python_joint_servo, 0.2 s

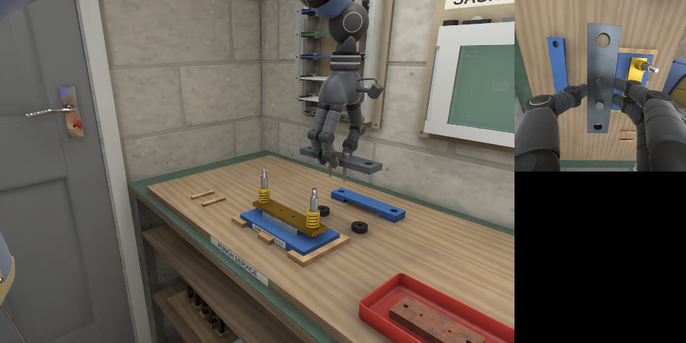R joints 125 5 -121 78 -72 40 -39, 840 71 951, -2 -1 -100, -94 -34 2, 38, tips 0 -31 176, 15 29 178, -15 29 178. Torso joints 465. Camera 450 -556 1170, 29 90 -34, 95 -32 -2
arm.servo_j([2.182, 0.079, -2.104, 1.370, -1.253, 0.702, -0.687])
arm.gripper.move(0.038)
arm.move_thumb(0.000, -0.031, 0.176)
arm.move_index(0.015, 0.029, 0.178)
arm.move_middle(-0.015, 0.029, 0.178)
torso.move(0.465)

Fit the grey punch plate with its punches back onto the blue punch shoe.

arm.servo_j([2.204, 0.107, -2.069, 1.450, -1.265, 0.698, -0.638])
arm.gripper.move(0.023)
arm.move_thumb(0.000, -0.003, 0.165)
arm.move_index(0.015, 0.008, 0.171)
arm.move_middle(-0.015, 0.008, 0.171)
torso.move(0.466)
